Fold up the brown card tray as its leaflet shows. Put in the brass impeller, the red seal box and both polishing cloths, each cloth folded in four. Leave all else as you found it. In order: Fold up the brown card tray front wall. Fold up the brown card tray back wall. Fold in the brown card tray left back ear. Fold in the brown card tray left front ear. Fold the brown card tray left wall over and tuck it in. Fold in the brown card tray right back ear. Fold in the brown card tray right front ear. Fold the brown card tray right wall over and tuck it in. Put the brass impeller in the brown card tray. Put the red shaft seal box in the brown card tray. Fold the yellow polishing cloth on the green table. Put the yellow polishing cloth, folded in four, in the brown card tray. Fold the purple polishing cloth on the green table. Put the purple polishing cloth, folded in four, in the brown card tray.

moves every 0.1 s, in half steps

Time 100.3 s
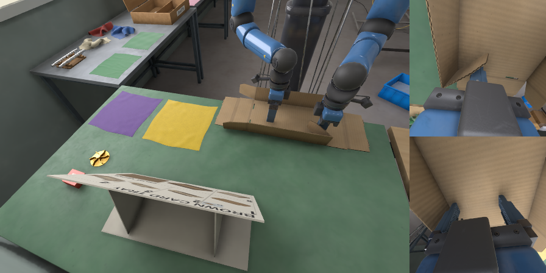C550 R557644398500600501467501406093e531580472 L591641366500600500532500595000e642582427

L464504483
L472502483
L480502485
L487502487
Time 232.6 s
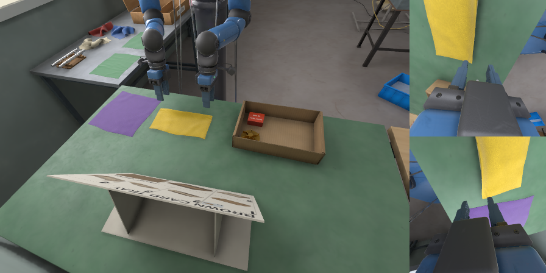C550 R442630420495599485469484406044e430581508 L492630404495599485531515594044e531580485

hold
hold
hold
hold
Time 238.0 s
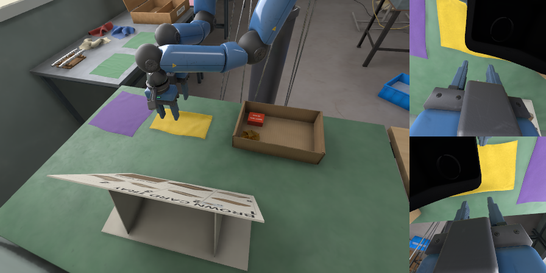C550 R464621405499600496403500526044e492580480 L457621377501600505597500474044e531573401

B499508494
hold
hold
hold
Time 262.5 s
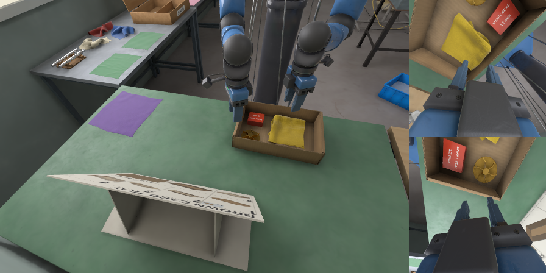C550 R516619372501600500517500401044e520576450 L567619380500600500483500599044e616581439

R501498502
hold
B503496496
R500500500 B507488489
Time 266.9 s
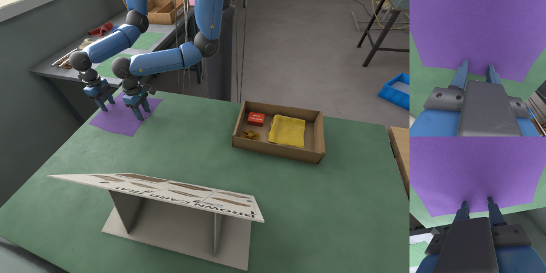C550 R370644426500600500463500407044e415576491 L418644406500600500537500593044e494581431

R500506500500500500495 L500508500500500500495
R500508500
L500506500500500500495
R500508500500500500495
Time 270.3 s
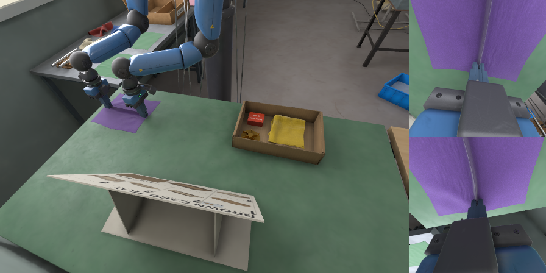C550 R370644426500600500462500407002e415576491 L418644407500600499537501593003e494581431

hold
L500508500
R500508500
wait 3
R500498500 L500496500
R500486500 L500484500
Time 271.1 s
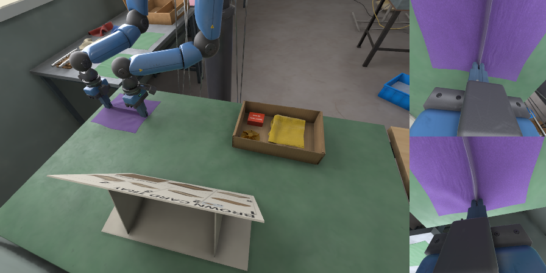C550 R370644426500600500462500407002e415576491 L418644407500600500537500593002e494581431

R500470500 L500470500
R502460501 L502460501
R502452501 L501452498
R501448498 L499448497
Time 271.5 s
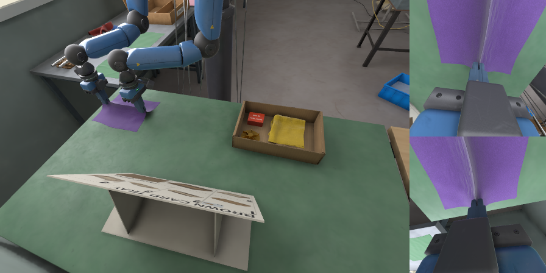C550 R370636426500600500462500407002e416577492 L418635406500600500537500593002e494581431

R498446495 L498446495
R496446489500498500500 L500446491
R496446480497498501500 L499448484500498500500
R495450472497496501500 L497450477497496501500
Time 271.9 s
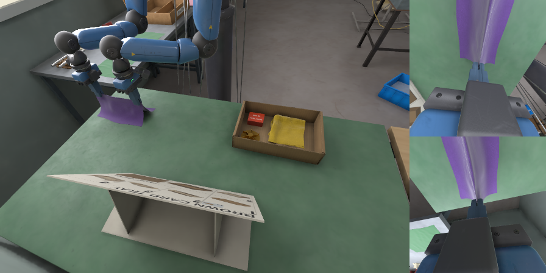C550 R370624423500600499463499407002e415576489 L418624404500600500537500593002e492581430

R495454458497494501500 L497454468495494502500
R494460447497494503500 L497460459495494502500
R491472437495492502500 L496472450496492500500
R489480429495490502500 L494482445496490500500
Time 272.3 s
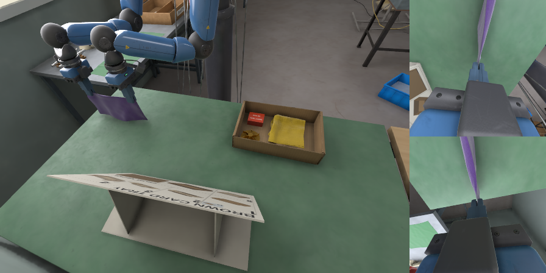C550 R368615412499600496468496405002e411572481 L417615396499600496532504595002e488580428

R489490431496490500500 L495490447495492502500
R491494437495492502500 L496494452495492502500
R494498451497494501500 L497498463497492501500
R496498465497494501500 L499500473498494499500
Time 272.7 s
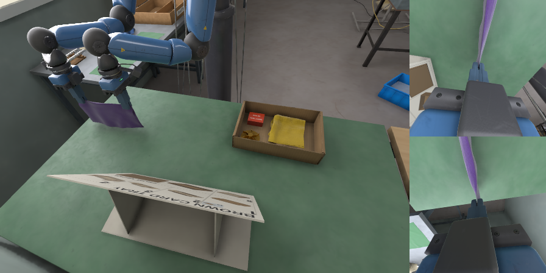C550 R366614399499600494474494404002e407565471 L416613385498600494526507596002e485580424

R497498479 L499500482
R499500488 L500500491
R500500496
hold
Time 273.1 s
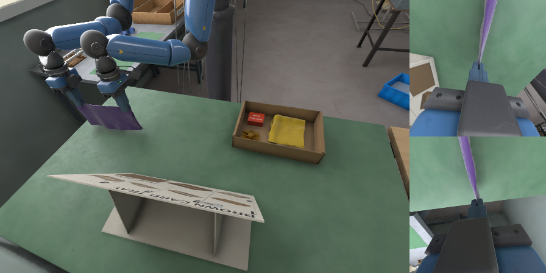C550 R366614395498600493476493403002e406564469 L416613383499600493525507597002e484579423

L500498500
hold
hold
L500500500
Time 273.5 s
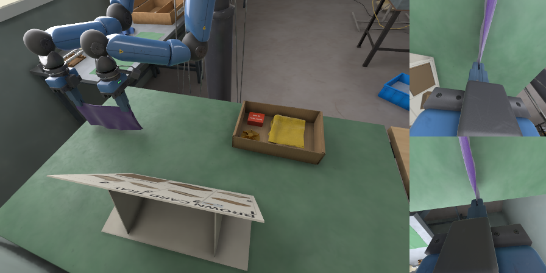C550 R366614395498600493475493403002e406564469 L416613383499600493525507597002e484579423

hold
hold
hold
hold
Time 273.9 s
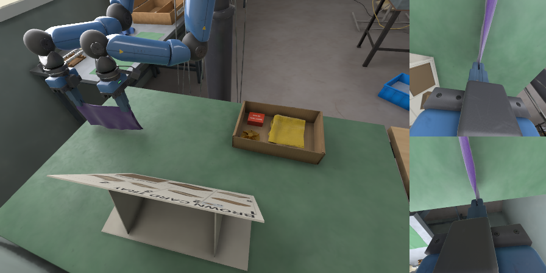C550 R366614395498600493475493403002e406564469 L416613382499600493525507597002e484579423

hold
hold
hold
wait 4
R502508505 L502508505497500501500
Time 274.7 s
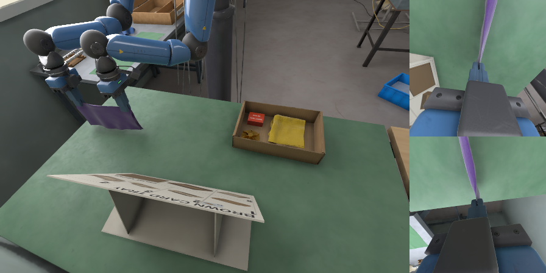C550 R366614395498600493475493403002e406564469 L416613382499600493525507597002e484579423

R504516511497500501500 L504516511495500502500
R504522520490500502500 L505522518489500504500
R507528527482500505500 L507526527485500504500
R510534535478500505500 L510534535480500506500
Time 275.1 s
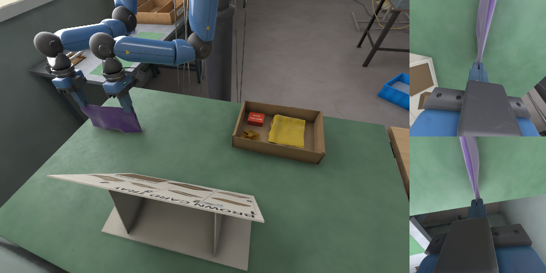C550 R367619399497599486475486404002e409569476 L417618386497599486525514596002e489581428

R512538541475500506500 L512538541474500508500
R512542545473500507500 L512540545473500507500
R512542545473500507500 L512542545473500507500
R511542544473500507500 L512544545474500508500
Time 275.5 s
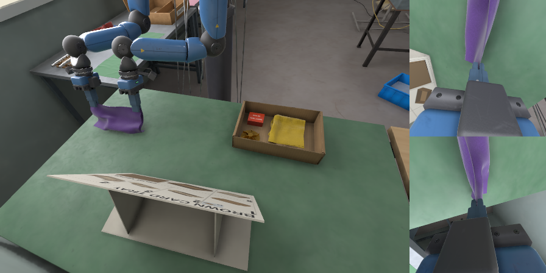C550 R369627409492594467477466409002e418578494 L419627396492594466523535591002e501582434

R511542543474500508500 L513542543474500508500
R511542543474500508500 L511540543474500508500
R511538543473500507500 L512538541475500506500
R510534540475500506500 L511536538475500506500
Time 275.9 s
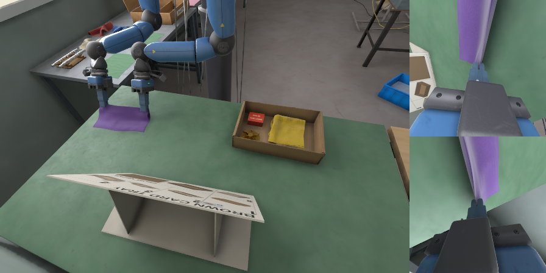C550 R372636418488585449479447418002e429582511 L422636405487585448521553582002e509582434

R509530533477500507500 L508530535480500506500
R508524526482500505500 L507522527485500504500
R505516522489500504500 L505516518489500504500
R501508512 L502508510495500502500
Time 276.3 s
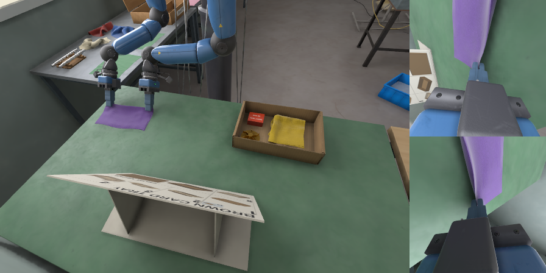C550 R373642424484577438481436425002e435582519 L423641411484577438519564574002e510581432

hold
L500500500
hold
R500498500500500500510 L500500500500500500510
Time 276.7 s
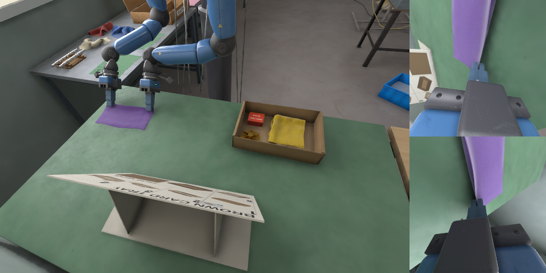C550 R373642425484577438481436426002e436582519 L424642412484576438519564574002e510582432

R500496500 L502496501
R502494501 L502494501
R504496506 L502494505
R505496513500500500518 L505496513501500498512
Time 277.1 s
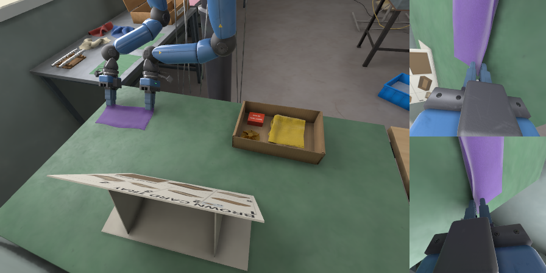C550 R374641426484577438481436426019e436582520 L424641413484577438519564574019e510581432

R505494522501500498500 L507494523
R507490527505500498514 L507490527505500498514
R507478527512500497500 L507478527515500496500
R507466523522500495510 L505466522522500495510
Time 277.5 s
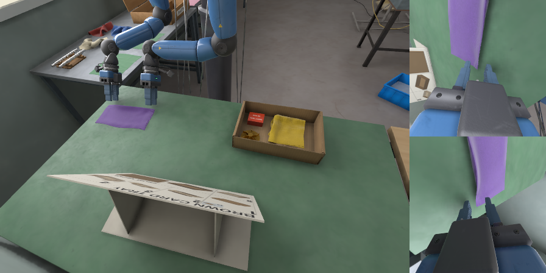C550 R375637431486581443480441421041e439581522 L425637418486581444520558579041e511581432

R504456515530500492500 L504454515529500494500
R501452507533500491500 L501452507533500491500
R499468502522500495500 L498470504520500494500
L499490502
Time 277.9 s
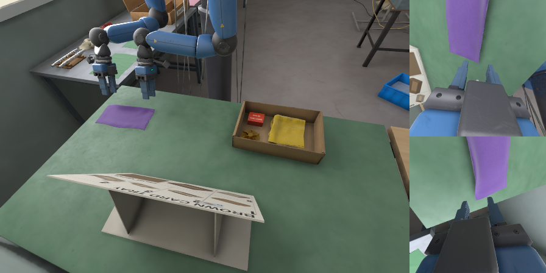C550 R375630433489591459478458412044e434582518 L426630420489591459522542588044e511581433

R500500500501500498500
R502498501 L502498501500500500500
hold
R502498501502502501500 L497498497500502500500
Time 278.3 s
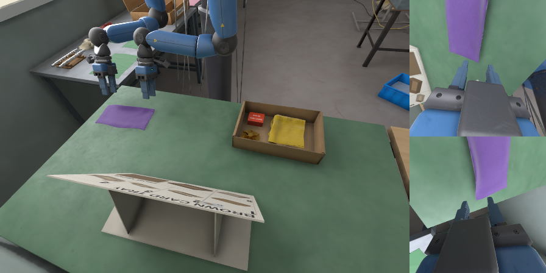C550 R376630433490591459477458412044e434582517 L426629420489591459523542588044e511581433

R504490502508514497500 L490492482508512497500
R508482506513526495500 L484484468515526496500
R512478508516530494500 L480480462516532494500
R515480505515530491500 L480480462516532494500
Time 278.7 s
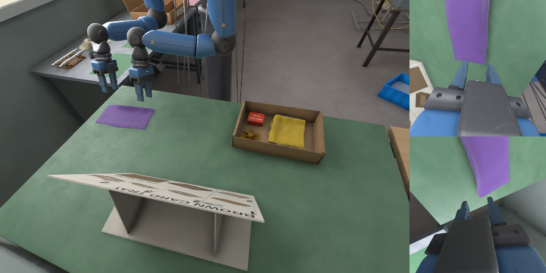C550 R378626434487595470460467414044e433582516 L422626413486595471541532586044e510581434

R516482503513532491500 L477480463514532493500
R518484504513532491500 L476482467514532493500
R518486504511532490500 L475486469512532492500
R519490502510532492500 L472490470510534493500
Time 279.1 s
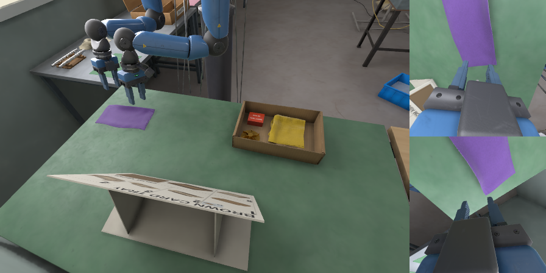C550 R382623435488598482438478425044e431582512 L417623406486598485562521576044e503582434

R521494498509532491500 L473494472508534493500
R521498497506534492500 L472496474507534494500
R521500497506534492500 L471498476505534494500
R520500494506534492500 L472500479505534494500
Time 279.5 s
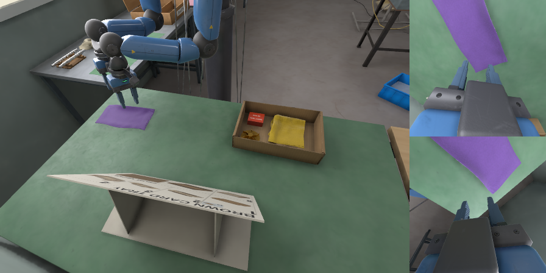C550 R386622434490599490419486442044e429581509 L411622400488599493581514558044e493581431

R519500491503534493500 L471500482505534494500
R522500490503534493500 L471500482505534494500
R523500488502534492500 L472500485503534493500
R522500486502534492500 L473500488503534493500
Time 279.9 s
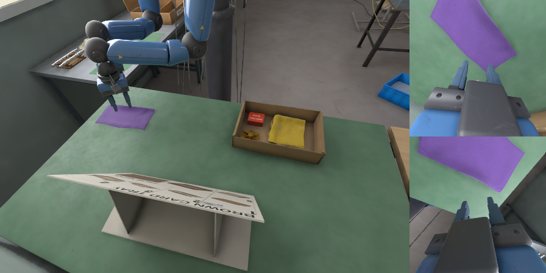C550 R391622432494600494407492465044e428581506 L404622396492600500593507535044e483579426

R521502483502534492500 L472500489502534495500
R521502483502534492500 L474502490502534495500
R520502480501536494500 L473502492501536494500
R518504480500536496500 L474502495500536496500
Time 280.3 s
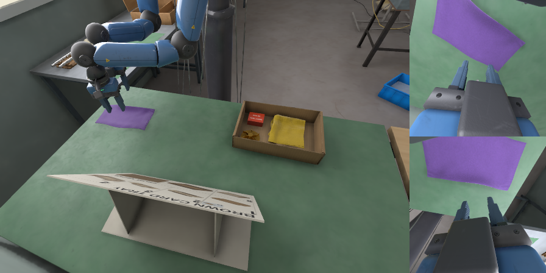C550 R395623428497600497400497491044e427581503 L398623394497600503600502509044e474577423

R517506477500536496500 L475504497500536496500
R515504476500536496500 L477506498501536498500
R513504475499536497500 L478506501501536498500
R513506475498534499500 L481506502501534498500
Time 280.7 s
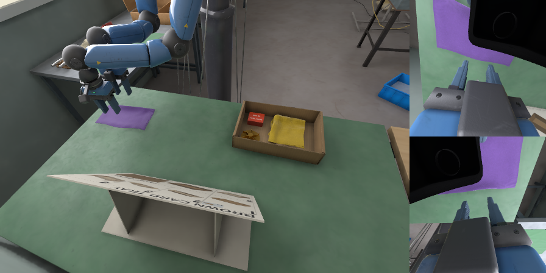C550 R399624423499600497402499519044e427580499 L393624394501600504598500481044e468574421

R509504484498520499500 L488502501500522500500
L497500501
hold
R499500502500500500500
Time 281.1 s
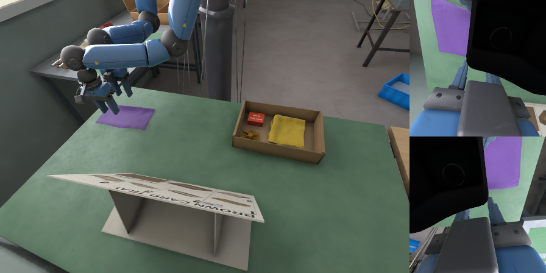C550 R399625421499600496403500524044e426580498 L392625394501600503597500475044e467573420

hold
hold
R498522495500498500500 L503524503500498500500
R496546489500496500500 L505548509498496499500
R498556490 L505558509498496499500
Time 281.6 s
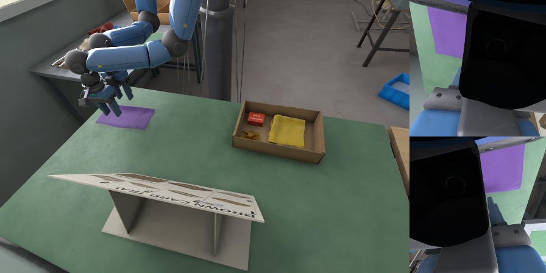C550 R399630420499600497403500523044e426580497 L393630395501600503597500476044e467574421

R499558493 L502556505
R499558497 L503556503
R500552500 L502552501
R500530500500500500500 L502532501
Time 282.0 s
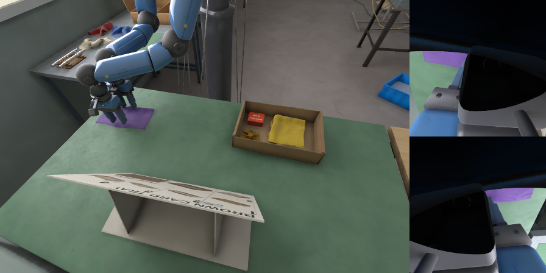C550 R398642419499600497403500523044e426579496 L393642396501600503597499477044e467574421

L500510500
R502508501
R500500500
hold
R500500500
R500502500 L500502500
